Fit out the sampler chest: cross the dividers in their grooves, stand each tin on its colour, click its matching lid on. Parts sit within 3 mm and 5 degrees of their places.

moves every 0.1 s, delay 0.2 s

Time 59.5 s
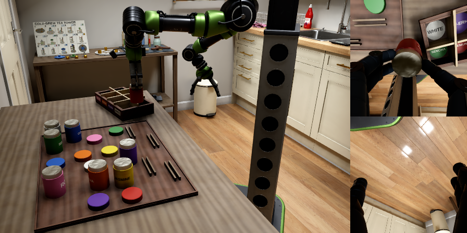C523 R540632650507599514407502536126t500425646i512574647m488574647e580522622 L462581529501600496478504597037t500526644i512473646m488472646e552521522

L486500565500497500500
L488500553500497501500
L491500540500497501500
L495499523
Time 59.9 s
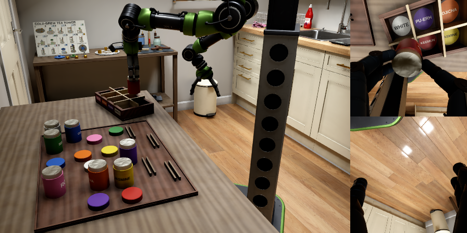C523 R540632649507599514407502536126t500425646i512574647m488574647e580522622 L457581553501600495476505597037t500526644i512473646m488472646e544522519

hold
hold
L501499499501500500500t500468486i500528490m500530490
hold
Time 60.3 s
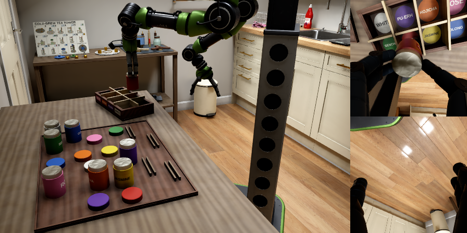C523 R540632650507599514407502536126t500425646i512574647m488574647e581522622 L455581564501600494474506596037t500526644i512473646m488472646e540522519

hold
L499510499
L499522499m500529489
L499533498
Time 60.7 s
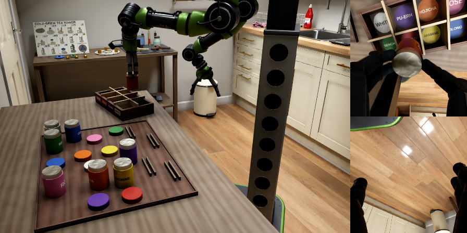C523 R540632649507599514407502536126t500425646i512574647m488574647e580522622 L455581564501600495474505596037t500526644i512473646m488472646e540522519

L500536499t500469487
L501536499500500500500
L501533499
L501526499
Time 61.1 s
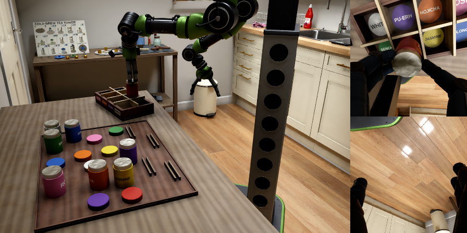C523 R540632650507599514407502536126t500425646i512574647m488574647e581522622 L454592563501600495474505596037t500526644i512473646m488472646e538522520

L501517500
L501509500500500500500
hold
hold
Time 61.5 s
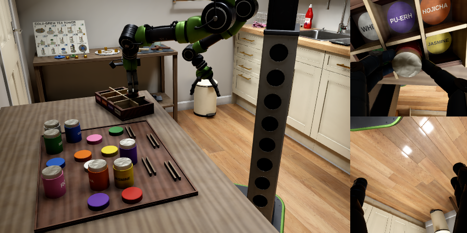C523 R540632650507599514407502536126t500425646i512574647m488574647e581522622 L454601563502600495474505596037t500526644i512473646m488472646e536522520

hold
Lt500484495i500515496m500515496
L501501500t500499500i500501500m500501500
Lt500501500i500499500m500499500
L501500499t500502500i500497500m500497500
Lt500503500i500497500m500497500
L501497499t500505501i500495500m500496500
L499486495t500507501
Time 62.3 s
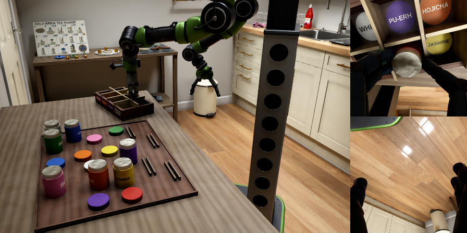C523 R540632650507599514407502536126t500425646i512574647m488574647e580522622 L454601563502600495474505596041t500528644i512471646m488469646e536522521

L496473489500499500500
L487464472501497500500t500503501
L478462455501495500500
L470469439501493500500
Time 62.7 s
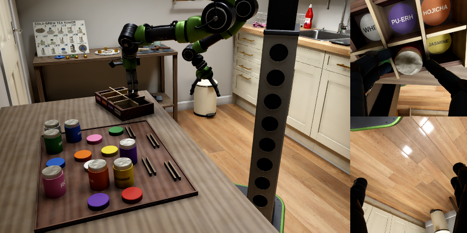C523 R540632650507599514407502536126t500425646i512574647m488574647e581522622 L453596561502600495473505596052t500535645i512466646m488466646e538522520

L466478431500493500500
L464487427500493500500
L464492426500494501500
L464496425500495501500
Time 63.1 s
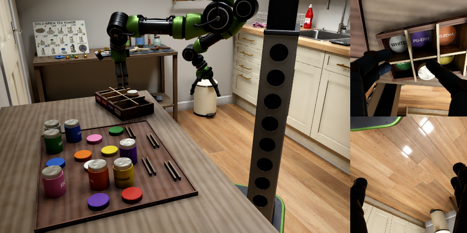C523 R540632650507599514407502536126t500425646i512574647m488574647e580522622 L443586541502600497466503594053t500536646i512466646m488466646e532522521

L464498425500497501500
L464501425500498500500
L464503426
L465507428500500501500
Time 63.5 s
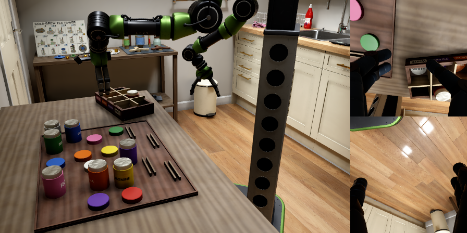C523 R540632649507599514407502536126t500425646i512574647m488574647e581522621 L430585516501600498461502592053t500536646i512466646m488466646e518521516

L468511433
L476515448500501501500
L484517465
L493513482
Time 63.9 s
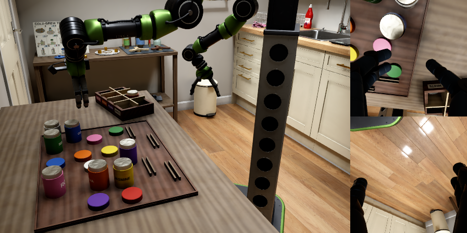C523 R540632649507599514407502536126t500425646i512574647m488574647e581522621 L417588491501600499461501592053t500536646i512466646m488466646e501514506

hold
hold
hold
hold
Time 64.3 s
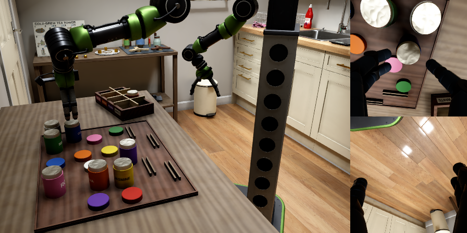C523 R540632649507599514407502536126t500425646i512574647m488574647e581522621 L414592484501600499461501592053t500536646i512466646m488466646e496512503

L500510501
L499521501499501500500
L499525501
L500520501
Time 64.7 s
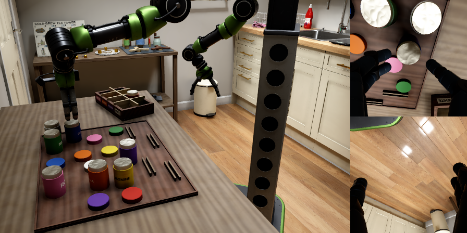C523 R540632649507599514407502536126t500425646i512574647m488574647e581522621 L414594485501600499461501592053t500536646i512466646m488466646e495511502

L501512501
hold
hold
hold
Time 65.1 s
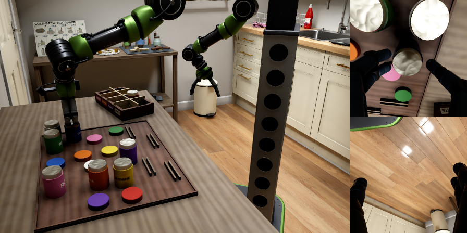C523 R540632649507599514407502536126t500425646i512574647m488574647e581522621 L414601485501600498462502593053t500536646i512466646m488466646e492509501

hold
hold
Lt500491500i500508500m500508500
Lt500495499i500503500m500503500
Lt500483496i500513498m500513498
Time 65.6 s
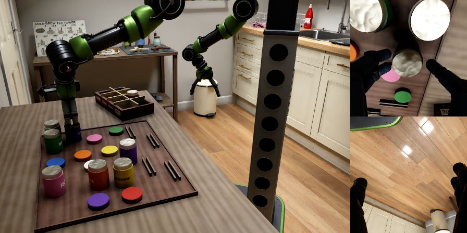C523 R540632649507599514407502536126t500425646i512574647m488574647e581522621 L414601485501600498462502593053t500536646i512466646m488466646e492509501

Lt500495500i500505500m500505500
Lt500500501i500501500m500501500
Lt500485496i500511497m500512497
Lt500470487i500523492m500523492
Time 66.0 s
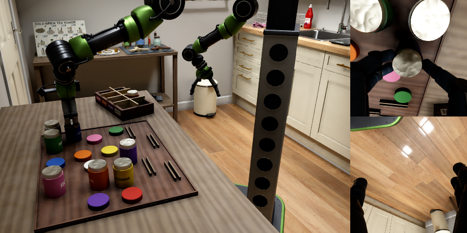C523 R540632649507599514407502536126t500425646i512574647m488574647e581522621 L414601485501600498462502593039t500528645i512472646m488471646e492509501

Lt500463481i500529489m500529489
L501492502t500467484i500527490
L502480505i500528490m500530490
L504468515500499501500
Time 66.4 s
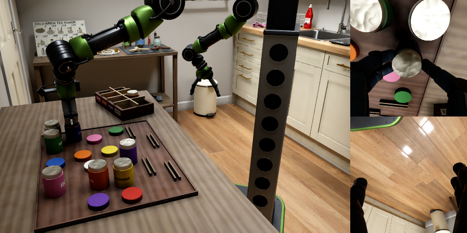C523 R540632649507599514407502536126t500425646i512574647m488574647e581522621 L414601485501600498462502593037t500525644i512473646m488471646e492509501

L508459531
L512459549500498500500
L515465562
L516475570499499499500
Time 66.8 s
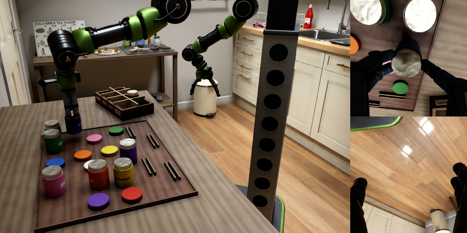C523 R540632649507599514407502536126t500425646i512574647m488574647e581522621 L415591491500600498461502592036t500525644i512473646m488471646e502515508

L516483573
L516489575
L517493575
L517496575500500500500t500469486
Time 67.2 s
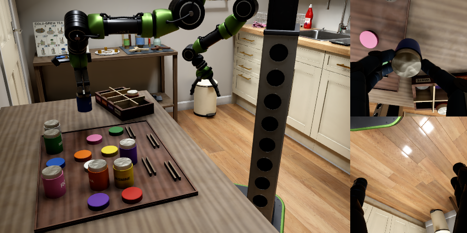C523 R540632649507599514407502536126t500425646i512574647m488574647e581522622 L419583512501600497460503592036t500525644i512473646m488471646e510518515

L517498575
L517499575500501500500
L517499575
L516499575500501500500
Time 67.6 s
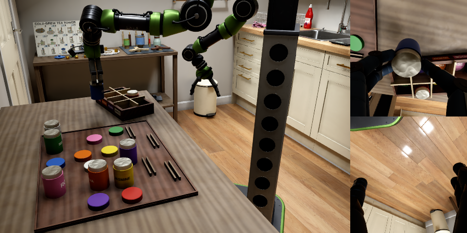C523 R540632649507599514407502536126t500425646i512574647m488574647e581522621 L425581538501600496460504592036t500525644i512473646m488471646e518521521

L516499575
L516499573
L516499570
L514499561500500500500
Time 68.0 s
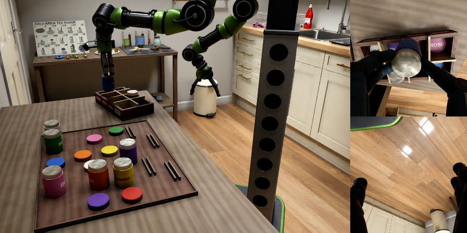C523 R540632649507599514407502536126t500425646i512574647m488574647e581522622 L431581567501600495461505592036t500525644i512473646m488471646e519521527

L512499549
L508499533
hold
hold
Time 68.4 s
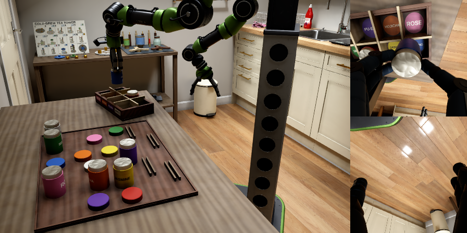C523 R540632650507599514407502536126t500425646i512574647m488574647e581522621 L436581587501600494461506592036t500525644i512473646m488471646e517520532

hold
hold
hold
hold
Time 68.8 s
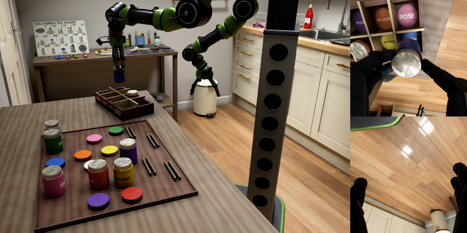C523 R540632650507599514407502536126t500425646i512574647m488574647e581522621 L436581590501600495461505592036t500525644i512473646m488471646e517520532

hold
L500499499
hold
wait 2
L500509499500500499500
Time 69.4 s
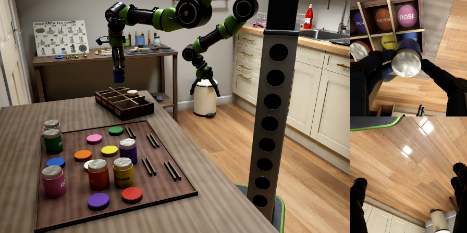C523 R540632650507599514407502536126t500425646i512574647m488574647e581522621 L436581590501600495461505592036t500525644i512473646m488471646e517520532

L500520499
L500532499
L500536499501501499500
L500536499
L500533499t500470487m500530489
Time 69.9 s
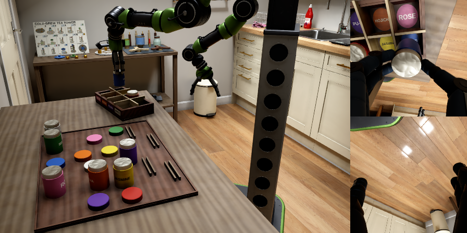C523 R540632650507599514407502536126t500425646i512574647m488574647e581522621 L436588590503600495461506592036t500525644i512473646m488471646e515519533

L501525499
L501517499
L501508499
hold
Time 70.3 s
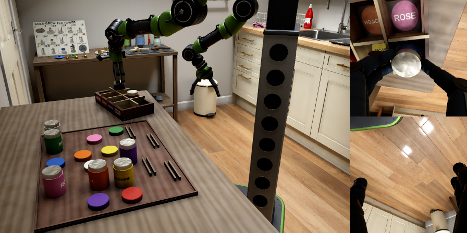C523 R540632650507599514407502536126t500425646i512574647m488574647e581522621 L436599590504600496462505592036t500525644i512473646m488471646e513518534

hold
hold
L501500500t500484495i500515496m500516496
Lt500501500i500501500m500501500
Lt500501500i500499500m500499500
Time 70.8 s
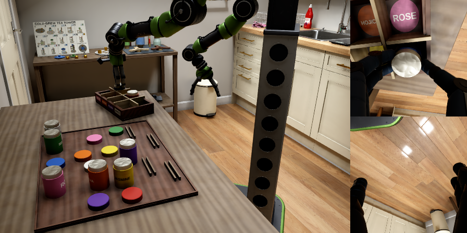C523 R540632650507599514407502536126t500425646i512574647m488574647e581522621 L436601590503600496462505592037t500525644i512473646m488471646e512518534

Lt500502500i500497500m500497500
L501499499t500503500i500496500m500496500
L500496499t500506500i500495500m500495500
L500485498500499500500t500507501
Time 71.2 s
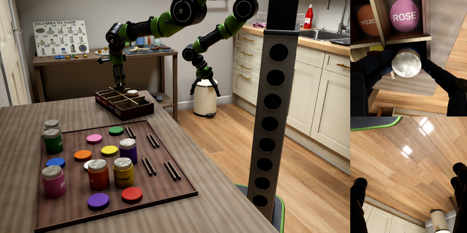C523 R540632650507599514407502536126t500425646i512574647m488574647e581522621 L436601590503600496462505592043t500529644i512469646m488468647e512518534

L499474493500498500500t500505501m500499500
L495473474500493500500
L490480452500487500500
L485489434500481500500
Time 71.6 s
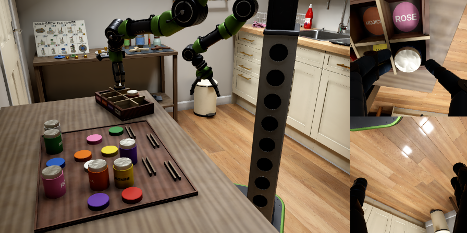C523 R540632650507599514407502536126t500425646i512574647m488574647e581522621 L435596588503600496461505592052t500535645i512466646m488465647e513519534

L483495425500479500500
L482498423500477501500
L482499422500477501500
L482500422500477501500
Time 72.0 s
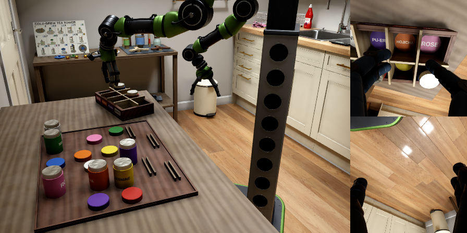C523 R540632649507599514407502536126t500425646i512574647m488574647e581522621 L429592563504600498439504579052t500535645i512466646m488465647e519521526

L482500422500477501500
L482500423499477501500
L482500423499477501500
L481499423499477501500
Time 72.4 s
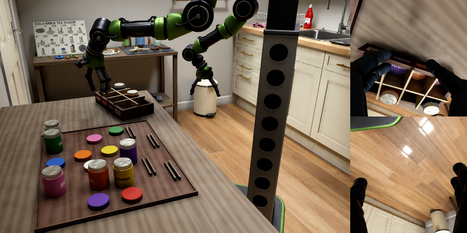C523 R540632649507599514407502536126t500425646i512574647m488574647e581522621 L423592540504600499422503562052t500535645i512466646m488465647e520521522

L481499422499478501500
L482499422499479501500
L482499422499479501500
L482499423499480501500
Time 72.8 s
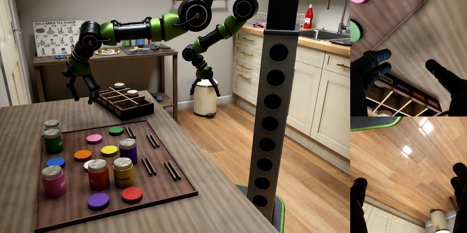C523 R540632649507599514407502536126t500425646i512574647m488574647e581522622 L416592513503600500408503539052t500535645i512466646m488465647e516520518

L482499423499481501500
L482499425499482501500
L484499430499484501500
L487499442499487500500
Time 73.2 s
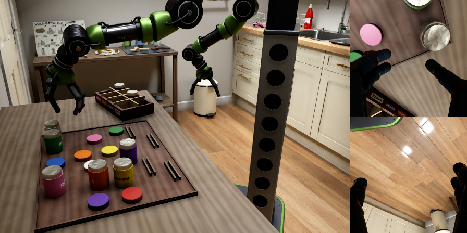C523 R540632649507599514407502536126t500425646i512574647m488574647e581522621 L409592483502600501401502514052t500535645i512466646m488466647e504516509

L491498457499490500500
L495498476
L499498490
hold
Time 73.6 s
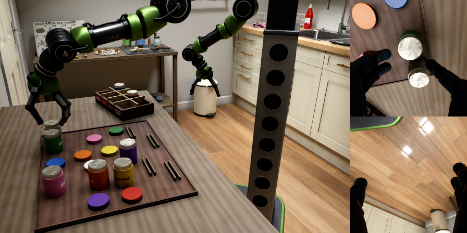C523 R540632649507599514407502536126t500425646i512574647m488574647e581522621 L404592467502600501400502501052t500535645i512466646m488466647e497512502

hold
hold
hold
hold
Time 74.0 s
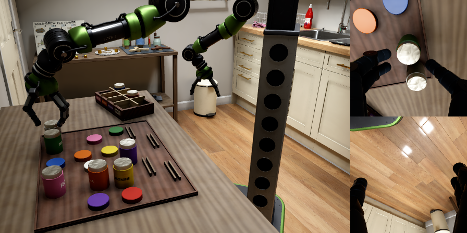C523 R540632649507599514407502536126t500425646i512574647m488574647e581522621 L404592466502600500400502500052t500535645i512466646m488466647e496511501

L501499501
L501499502
hold
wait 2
L501510500
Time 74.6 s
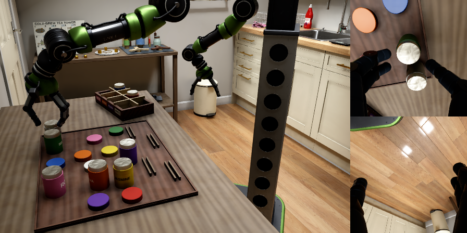C523 R540632649507599514407502536126t500425646i512574647m488574647e581522621 L404592466502600500400502500052t500535645i512466646m488466647e496511501

L501520499
L501525499500500501500
L501521500
L501512500
hold
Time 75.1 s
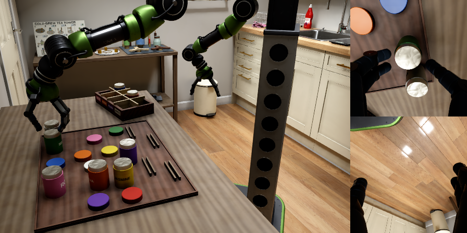C523 R540632649507599514407502536126t500425646i512574647m488574647e581522621 L404598466502600500400502500052t500535645i512466646m488466647e493509500

hold
hold
hold
hold
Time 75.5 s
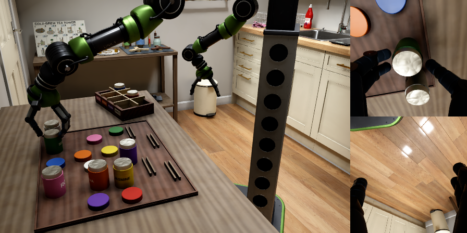C523 R540632649507599514407502536126t500425646i512574647m488574647e581522621 L404601466501600500400501500052t500535645i512466646m488466647e492508499

Lt500492500i500508500m500508500
Lt500496500i500503500m500503500
Lt500483496i500512498m500513497
Lt500495500i500504500m500505500
Lt500500501i500500501m500501500
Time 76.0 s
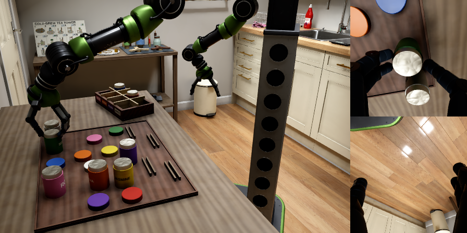C523 R540632649507599514407502536126t500425646i512574647m488574647e581522621 L404601466501600500400501500044t500530645i512470646m488470647e492508499

Lt500486496i500512497m500512497
Lt500470487i500524492m500524492
Lt500463481i500530489m500530489
L501491501t500466483
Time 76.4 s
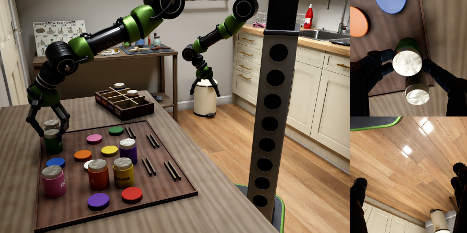C523 R540632649507599514407502536126t500425646i512574647m488574647e581522621 L404601466501600500400501500040t500528645i512471646m488471646e492508499

L502477502499501500500t500466484i500530489m500530489
L506459508499503500500t500467484i500531489
L512443517500506500500
L521436529500511500500
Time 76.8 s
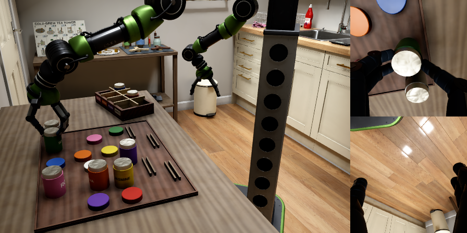C523 R540632649507599514407502536126t500425646i512574647m488574647e581522621 L404597466501600500400501501036t500525644i512472646m488472646e496511501

L530439542500517499500
L538450553500522499500
L543462561500526498500
L546474565501529498500
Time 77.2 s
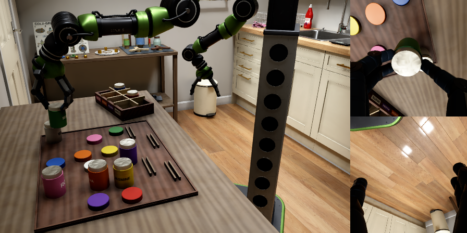C523 R540632649507599514407502536126t500425646i512574647m488574647e581522621 L410579474501600499401501511036t500525644i512472646m488472646e506516507

L548483568501531498500
L549491569501533499500
L549496570500535499500
L549499570500537499500
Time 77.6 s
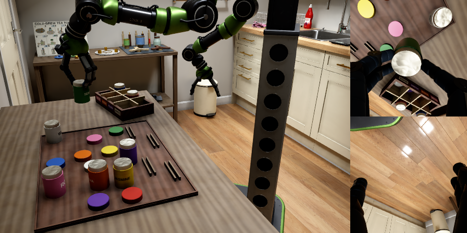C523 R540632649507599514407502536126t500425646i512574647m488574647e581522622 L425568495502600498409503542036t500525644i512472646m488472646e521521515

L549500570500539499500
L549503570500540499500
L549507569501542499500
L548514567500542499500
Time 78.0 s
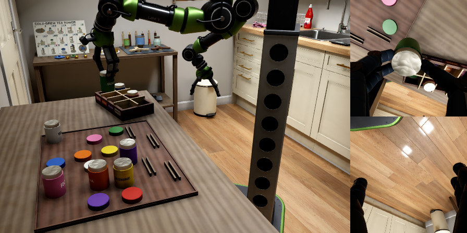C523 R540632649507599514407502536126t500425646i512574647m488574647e581522622 L441567519502600496435504576036t500525644i512472646m488472646e536522520

L545523563501541499500
L537529551500534499500
L525533535501523499500
L514528519501513499500
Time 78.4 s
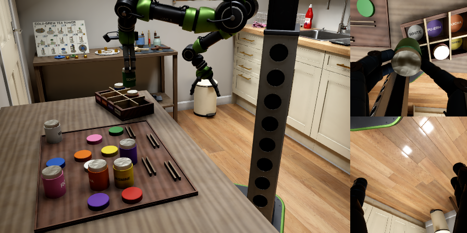C523 R540632650507599514407502536126t500425646i512574647m488574647e580522622 L457571541500600494478506597036t500525644i512472646m488472646e547522519

L506517508
Lt500468485
L501501500
hold
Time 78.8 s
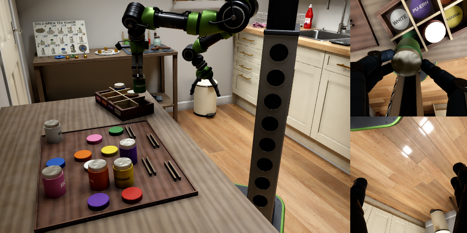C523 R540632650507599514407502536126t500425646i512574647m488574647e580522622 L464581551500600494500506600036t500525644i512472646m488472646e548522518

hold
hold
hold
L501500499
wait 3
L501510500
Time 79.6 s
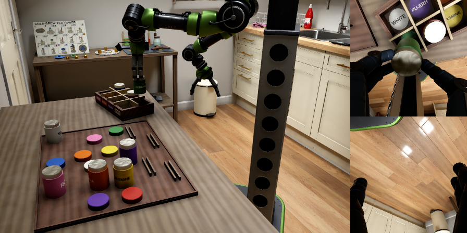C523 R540632650507599514407502536126t500425646i512574647m488574647e580522622 L464581551500600495500505600036t500525644i512472646m488472646e549522518

L501521500
L501532499
L501536499
L501536499
L501533500
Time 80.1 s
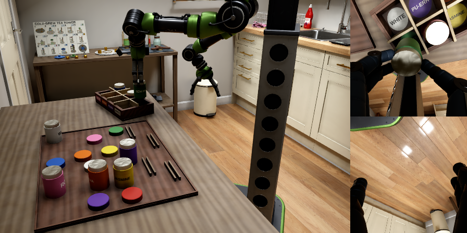C523 R540632650507599514407502536126t500425646i512574647m488574647e580522622 L464587551500600495500505600036t500525644i512472646m488472646e548522518

L501525500501500501500
L502517500
L501509499
hold
